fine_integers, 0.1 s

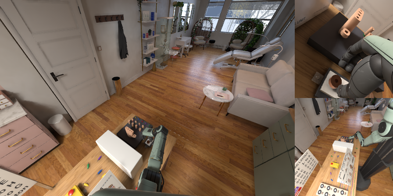R 72 -583 893, 0 -1 -100, 86 -51 1, 42, tips 11 27 148, 31 88 150, 7 89 151, -14 49 80. Base. Head -86 40. Camera 35 -89 1817, 5 -76 -65, -100 -7 0
7239,-58342,89305,27266,15440,13,4189,1139,2726,14790,3120,8783,15041,720,8868,15073,-1362,4883,7951,0,0,0,-15006,7006

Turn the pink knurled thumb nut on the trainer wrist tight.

8145,-56773,89123,27385,15406,60,4412,2391,2238,14935,3113,8605,15016,739,8568,14988,-1365,4896,7913,0,0,0,-14993,7011
